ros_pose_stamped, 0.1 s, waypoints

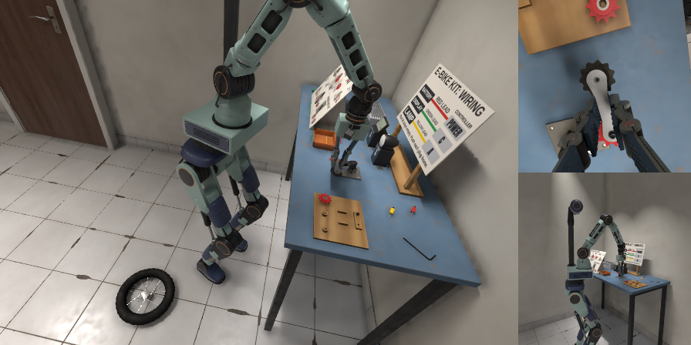R 433 100 94, 1 -1 -100, -94 -35 0, 15. Base. Camera 494 -709 662, -31 68 -66, 86 50 11
pose: {position: {x: 0.4334, y: 0.1001, z: 0.0945}, orientation: {x: 0.822, y: -0.570, z: 0.004, w: 0.001}}
gripper: {position: 0.0151}
base: {forward: 0.0000, left: 0.0000, turn_left: 0.000}

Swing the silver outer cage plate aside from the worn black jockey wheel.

pose: {position: {x: 0.4332, y: 0.1015, z: 0.0974}, orientation: {x: 0.821, y: -0.570, z: 0.031, w: 0.017}}
gripper: {position: 0.0115}
base: {forward: 0.0001, left: 0.0002, turn_left: 0.001}
